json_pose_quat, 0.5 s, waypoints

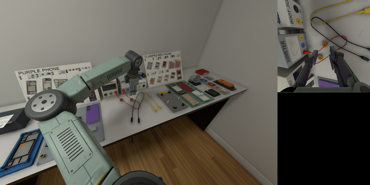R 769 53 935, 25 9 -96, -91 -32 -27, 36. Base. Camera 243 0 1320, 80 0 -61, 1 -100 0
{"arm": {"position": [0.769, 0.053, 0.935], "rotation": [0.112, -0.810, 0.571, -0.076], "gripper": 0.036}, "base": [0.000, 0.000, 0.000]}

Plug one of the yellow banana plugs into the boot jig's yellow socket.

{"arm": {"position": [0.739, -0.030, 0.934], "rotation": [0.010, -0.979, 0.203, -0.019]}}
